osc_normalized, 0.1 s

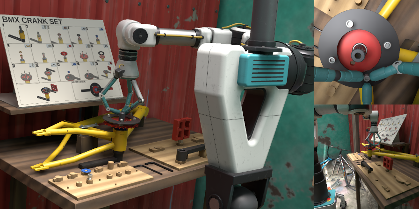R 584 -62 126, 0 0 -100, 99 16 0, 12, tips 0 -12 167, 11 6 167, -10 7 167. Base. Camera -675 800 531, 76 -61 -22, -60 -79 11

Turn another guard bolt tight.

[0.003, -0.002, -0.002, -0.003, 0.002, 0.355, 0.86, 0.000, 0.000, 0.000, 0.000, 0.000, 0.000, 0.000, 0.000, 0.000, 0.000, 0.000, 0.000]
